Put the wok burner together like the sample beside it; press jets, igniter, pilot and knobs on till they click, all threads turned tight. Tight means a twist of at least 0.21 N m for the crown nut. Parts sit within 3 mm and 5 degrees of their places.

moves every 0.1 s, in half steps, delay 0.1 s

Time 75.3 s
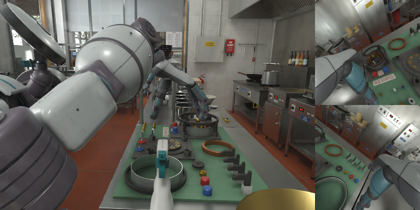C513 R517546413500600500600500508119t521486652i530630654m506630655e457535308 L502555568499600499400499492119t521513652i530370654m506370654e405575616

hold
Li499500500m500502500
Li497500500m500524498
Li494500500m500554482
Li493500499m502568454
Lm503550448
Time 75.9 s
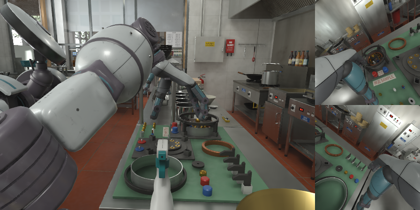C513 R517546413500600500600500508119t521486652i530630654m506630655e457535308 L502555568499600499400499492103t521514652i526371653m505409646e405575616

Lm502523461
hold
Lm500502492
Lm500500494
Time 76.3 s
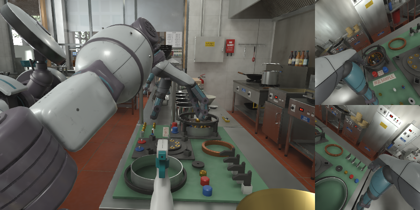C513 R517546413500600500600500508119t521486652i530630654m506630655e457535308 L502555568499600499400499492083t521514652i522375654m508445598e405575616

R500496500 L500496500
R500486500e504502505 L500486500e496486502
R498474501e508498508 L498474501e494472502
R498464501e506488508 L498464501e494462500
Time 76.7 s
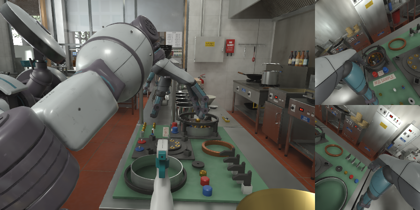C513 R517544413500600500600500508119t521486652i530630654m506630655e458535309 L502553568499600499400499492083t521514652i522375654m508445593e405574616

R497456499e503478507 L497456499e496456500
R499446498499500498500e504468509 L500446500e499448498
R500444500e504464509 L500444500e502450499
R500450500e503466507 L500450500499500498500e501454497
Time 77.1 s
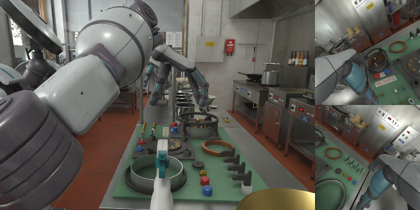C513 R516533413501600500600499508119t521486652i530630654m506630655e459530311 L501543568499600499400499492083t521514652i522375654m508445593e405564616

R500456500e500466504 L500456500e497458499
R500458500e500466504 L500458500e499460498
R500458500e499466503 L500460500e499460498
R500458500e499466503 L500458500e499460498
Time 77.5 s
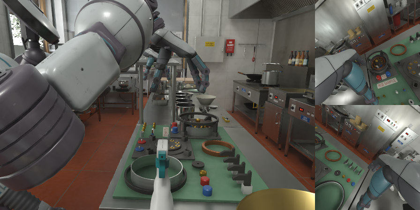C513 R516523413501600500600499508119t521486652i530630654m506630655e459523312 L501533568500600499400500492083t521514652i522375654m508445593e405555615

R500460500e497464503 L500458500e499458498
R500458500e497462503 L500456500e499456498
R500458500e497462503 L500458500e499458498
R500460500e496464502 L500460500e497460499
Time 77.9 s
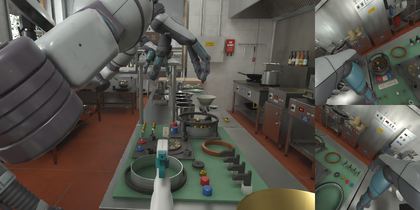C513 R516514413501600500600499508119t521486652i530630654m506630655e459515313 L501524568500600499400500492083t521514652i522375654m508445593e405546615

R500460500e496464502 L500462500e497460499
R500462500e496466502 L500464500e497462497
R500460500e494464502 L500460500e495460498
R500458500e492460501 L500456500e495454498
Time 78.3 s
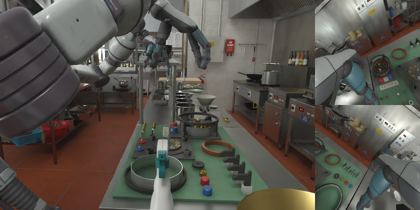C513 R516506413501600500600499508119t521486652i530630654m506630655e458507314 L501515568500600499400500492083t521514652i522375654m508445593e404538614

R500458500e492458501 L500456500e495454498
R500462500e492460501 L500462500e492456497
R501472502e489464500 L500472500e488460496
R503482501e488472498 L502482499e486466497
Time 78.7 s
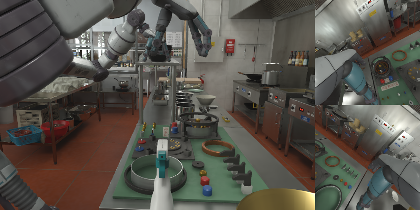C513 R516497413501600500600499508119t521486652i530630654m506630655e457498314 L501506568500600499400500492083t521514652i522375654m508445593e403528614

R502496499501500502500 L503496501501500502500e491482499
R502504499 L503504501e499498498
L502502499
hold
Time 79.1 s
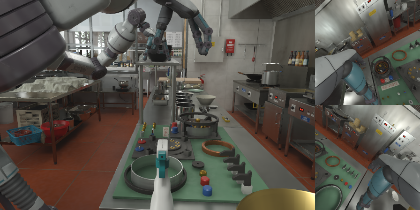C513 R517497413500600500600500508119t521486652i530630654m506630655e455495314 L502506568499600499400499492083t521514652i522375654m508445593e401524613

hold
R500500500499502498500 L498500501i499501500
R506522504499514498500t500503501i500497501m500496500 L498520505500496500500t500497501i499504500
R514550507500528500500t500507501i500493501m500493500 L496548512500492500500t500493501i499507500
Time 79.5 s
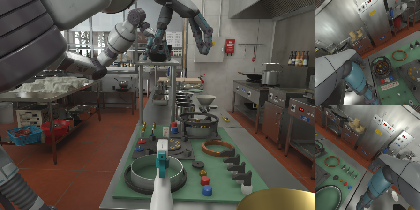C513 R517497413501600500600499507119t521486652i530630654m506630655e455495314 L502507568499600500400499492082t521514652i522377655m508445593e401524613

R522570512500542500500t500510501i500490501m500490500e515494515 L497578523499484498500t500490501i500507499
R525576513500554500500t500511501i500489500m500489500e516464517 L497596529501478497500t500489501i500507499
R521572513499558498500t500510500i500490500m500489500e522452528 L493608531501472497500t500490500i500507499
R519568509499558498500t500511500i500490500m500489500e525446535 L491612530501468497500t500490500i500508500
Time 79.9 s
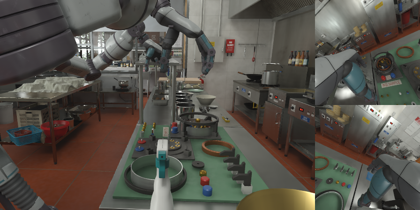C513 R522512415500600501596500473100t521498653i530617655m506618654e458493317 L501524573500600500402500479066t522502653i521387655m508445593e391527616

R519564509499558498500t500510500i500490500m500489500e528438542 L493616529501464497500t500489500i500510500
R521558509499560498500t500511500i500489500m500489500e531436550 L495614530501462497500t500489500i500511500
R517560510499560498500t500511500i500489500m500488500e535442557 L495616530501460497500t500489500i500511500
R517556510497560499500t500510500i500489500m500488500e534444562 L495616530501460497500t500490500i501511500
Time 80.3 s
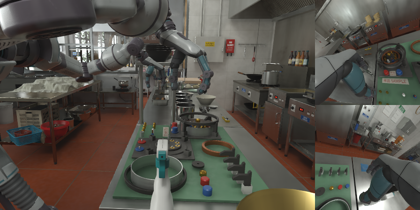C513 R526526417501600500576499435074t521511654i530604655m506605654e464481325 L499549579501600500412501453047t522489653i521399655m508445593e378531617

R516552508498558501500t500509500i500489500m500488500e532442567 L493614531501460497500t500490500i501511500
R516548508500558500500t500509500i500495500m500495500e528436573 L493612531501462497500t500490500i501512500e487540484
R516556506498558501500t500507500i500495500m500495500e528444577 L493620529502464499500t500491500i500505500e492550480
R517548510497558499500t500508499i500492499m500496499e525442581 L496612528504466498500t500490500i500505500e495550478
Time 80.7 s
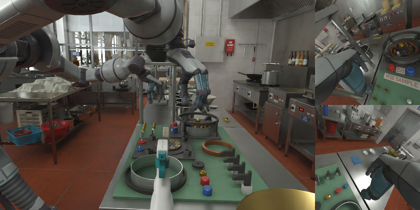C513 R529538419501600499541499409051t521522654i530593655m506593655e470470339 L498574586502600501429502430028t522478653i523412655m508445593e374540615

R516556508498560501500t500499500i500498500m500499500e524450583 L496616521503472501500t500498499i500505499
R516548508499560498500t500501500m500499500e522458584 L498604516502478499500t501484496i503520495m500500497
R516546508499558498500t500499500m500501500e525492570 L499582509502484499500t500499500i500501500m501500500
R514552507500558500500i500501500e529532549 L498562501502490499500t499498501m500500501
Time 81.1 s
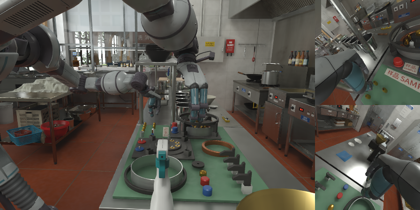C513 R533549420502600498498498400046t521525653i530590655m506591654e476459356 L497597591502600502444503417011t522466652i524424652m508445591e373550610

R518550506500558500500e528546542 L502526499t500496500i500501500m500500501
R517552504500558500500 L501508497t502478494i503521493m500500496
R516554506500558500500 Lt500501500i500497500m500501500
R516556508500558500500 Li498490503m500500501
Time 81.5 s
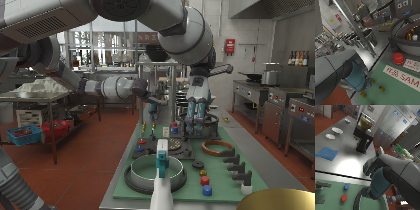C513 R536560422501600498456498410045t522525653i530591655m506591654e481467366 L497602590503600503446504416000t523456650i525432650m509445590e373555608

R516556508500558500500
R518558508501558502500
R518560508500558500500
R518564508500558500500
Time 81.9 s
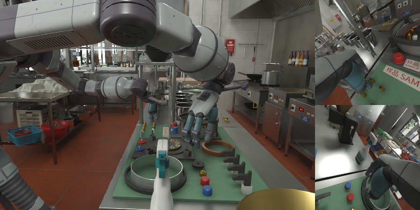C513 R540573424499600498422498438045t522525653i530591655m506591654e486480371 L497602590503600503446504416016t521468653i523417655m508445593e373555608

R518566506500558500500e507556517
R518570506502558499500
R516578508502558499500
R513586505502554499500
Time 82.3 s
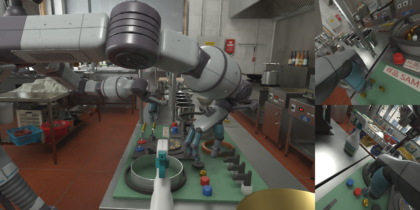C513 R543587425498600498403498477046t522525653i530591655m506591654e487492376 L497602590503600503446504416017t521468653i523417655m508445593e373554608

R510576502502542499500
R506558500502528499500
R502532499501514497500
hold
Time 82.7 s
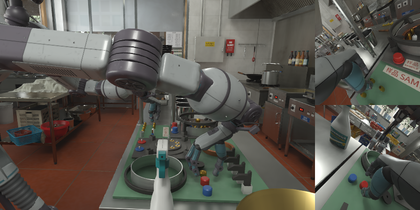C513 R545602426497600499400497505046t522525653i530591655m506591654e487505377 L497602590503600503446504416017t521468653i523417655m508445593e373554608

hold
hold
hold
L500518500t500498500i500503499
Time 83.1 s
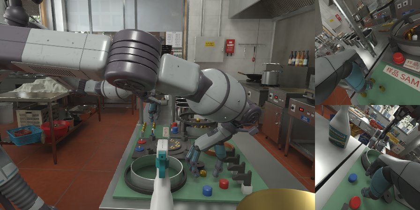C513 R545602426499600499400499505046t522525653i530591655m506591654e487506376 L497602590503600503446504416017t521468653i523417655m508445593e373554608

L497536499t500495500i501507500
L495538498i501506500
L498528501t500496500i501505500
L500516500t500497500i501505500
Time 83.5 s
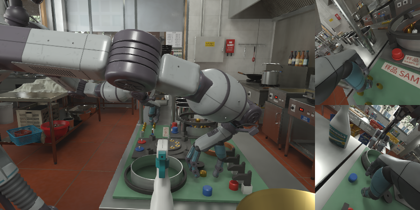C513 R545602426499600499400499505046t522525653i530591655m506591654e487506376 L496608590503600503446504416010t521464653i524422655m508445593e372557607

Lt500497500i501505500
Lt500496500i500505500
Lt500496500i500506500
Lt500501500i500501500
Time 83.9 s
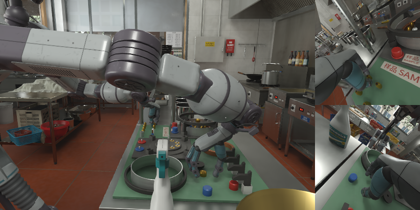C513 R545602426499600499400499505046t522525653i530591655m506591654e487506376 L497610590503600503446504416004t522461653i524427655m508445593e372557607

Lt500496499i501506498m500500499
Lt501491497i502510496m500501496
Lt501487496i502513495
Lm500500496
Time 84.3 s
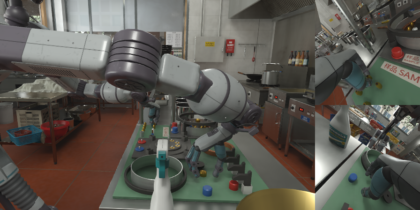C513 R545602426499600499400499505046t522525653i530591655m506591654e487506376 L497610590503600503446504416003t521460653i524429655m508446590e372557607

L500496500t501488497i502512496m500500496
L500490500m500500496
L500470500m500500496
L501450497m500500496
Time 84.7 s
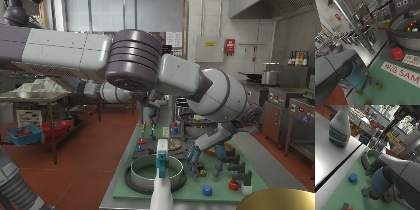C513 R545602426499600499400499505046t522525653i530591655m506591654e487506376 L497608590503600503446504416002t521460653i525429655m509446586e372557607

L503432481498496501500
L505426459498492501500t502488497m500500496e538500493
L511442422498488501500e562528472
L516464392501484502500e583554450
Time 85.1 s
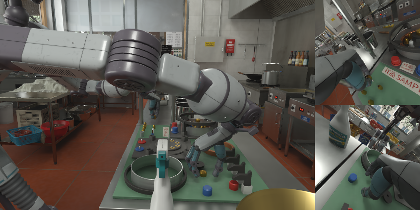C513 R545602426499600499400499505046t522525653i530591655m506591654e487506376 L497594584503600503449504414002t521460653i525429655m509446581e375556607

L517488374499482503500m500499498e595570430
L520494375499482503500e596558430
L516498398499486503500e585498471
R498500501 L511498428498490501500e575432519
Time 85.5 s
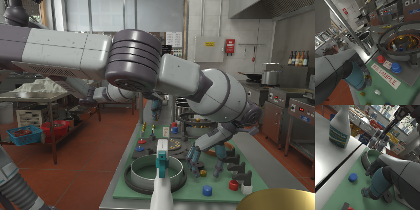C513 R545602426499600499400499505046t522525653i530591655m506591654e487506376 L501591559502600502460503408002t521460653i525429655m509445579e393567595

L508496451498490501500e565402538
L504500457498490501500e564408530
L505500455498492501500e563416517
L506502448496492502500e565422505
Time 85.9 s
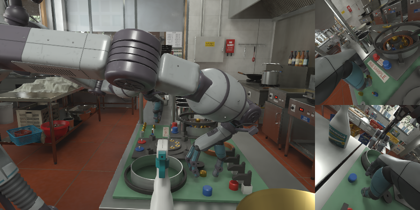C513 R545602426499600499400499505046t522525653i530591655m506591654e487506376 L502591548502600503467503406002t521460653i525429655m509445579e408551599

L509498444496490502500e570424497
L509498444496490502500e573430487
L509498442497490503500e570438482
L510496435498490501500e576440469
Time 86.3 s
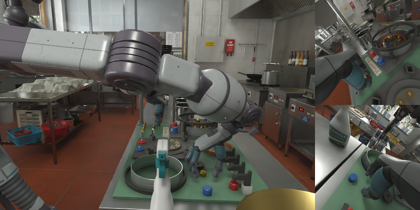C513 R545602426498600499400499505046t522525653i530591655m506591654e487506376 L504591537501600502474502404002t521460653i525429655m509445579e422536599

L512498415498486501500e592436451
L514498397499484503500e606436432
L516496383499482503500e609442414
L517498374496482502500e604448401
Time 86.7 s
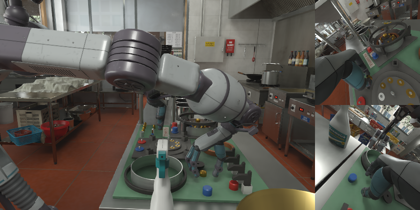C513 R545602426499600499400499505046t522525653i530591655m506591654e487506376 L506591518501600502484502401002t521460653i525429655m509445579e441523589

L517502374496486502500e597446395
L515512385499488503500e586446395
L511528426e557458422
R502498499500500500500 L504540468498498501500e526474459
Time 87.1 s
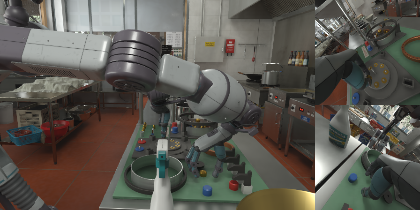C513 R545602426498600499400499505046t522525653i530591655m506591654e487506376 L509593493500600501494501400002t521460653i525429655m509445579e462512567

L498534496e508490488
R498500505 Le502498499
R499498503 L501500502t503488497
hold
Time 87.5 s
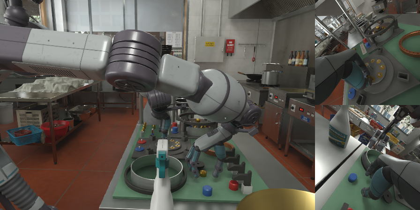C513 R545602426498600499400498505046t522525653i530591655m506591654e487506376 L509598491500600500495500400002t521460653i525429655m509445579e466508561

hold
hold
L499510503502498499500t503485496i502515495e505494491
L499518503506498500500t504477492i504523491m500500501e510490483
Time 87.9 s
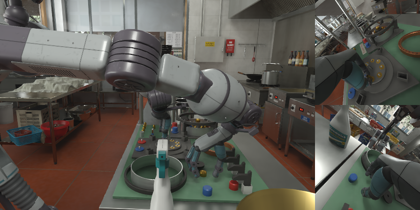C513 R545602426498600499400498505046t522525653i530591655m506591654e487506376 L509598491500600500495500400002t522460653i525429655m509445579e466508561

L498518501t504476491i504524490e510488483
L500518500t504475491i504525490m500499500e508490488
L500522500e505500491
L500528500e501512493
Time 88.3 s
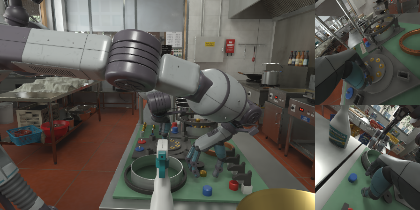C513 R545602426498600499400498505046t522525653i530591655m506591654e487506376 L509602492500600503496503400002t521459653i524429655m509444579e467506558

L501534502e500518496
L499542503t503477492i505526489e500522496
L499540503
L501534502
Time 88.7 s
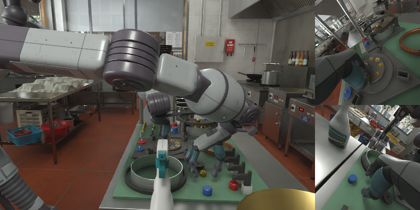C513 R544602426499600499400499505046t522525653i530591655m506591654e487506377 L509604492502600503496504400001t520458652i524429655m509444579e468507557

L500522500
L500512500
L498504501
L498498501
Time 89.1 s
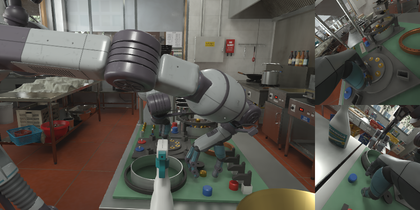C513 R545602426498600499400498505046t522525653i530591655m506591654e487506376 L509603492501600503496503400002t520459652i524430655m509444579e468507558

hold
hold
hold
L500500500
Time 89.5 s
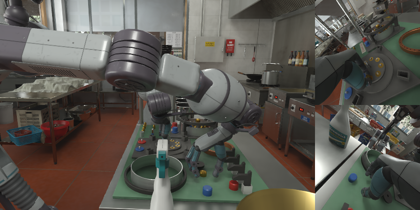C513 R545602426498600499400499505046t522525653i530591655m506591654e487506376 L509603492500600503496503400002t521459653i524430655m509444579e468507558

R500498500 Lt502481494i503519493
R500478500 L500502500t501494498i501507498
R502456499500504500500 L498500501t500501500i500499500
R510440498500522500500 L498480501
R520438496500542500500 L497458508500502500500i500499500e496472512
